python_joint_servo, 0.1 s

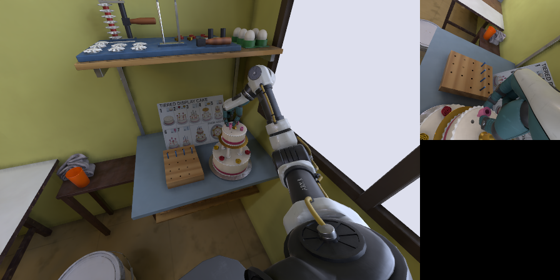R joints 47 46 83 76 -108 -44, 504 -431 306, 1 2 -100, 57 82 2, 4, tips 15 32 124, 17 57 126, 6 45 63, -10 42 56, -22 42 51. Torso joints 436. Base. Head -32 40. Camera 64 -52 699, 65 -40 -65, -53 -85 0
arm.servo_j([0.819, 0.807, 1.444, 1.327, -1.878, -0.770])
arm.gripper.move(0.004)
arm.move_thumb(0.015, 0.032, 0.124)
arm.move_index(0.017, 0.057, 0.126)
arm.move_middle(0.006, 0.045, 0.063)
arm.move_ring(-0.010, 0.042, 0.056)
arm.move_little(-0.022, 0.042, 0.051)
torso.move(0.436)
base.move(0.000, 0.000, 0.000)
head.move(-0.558, 0.700)

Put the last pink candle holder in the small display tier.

arm.servo_j([0.812, 0.826, 1.420, 1.347, -1.878, -0.797])
arm.gripper.move(0.000)
arm.move_thumb(0.016, 0.043, 0.121)
arm.move_index(0.018, 0.047, 0.122)
arm.move_ring(-0.011, 0.042, 0.056)
arm.move_little(-0.021, 0.041, 0.052)
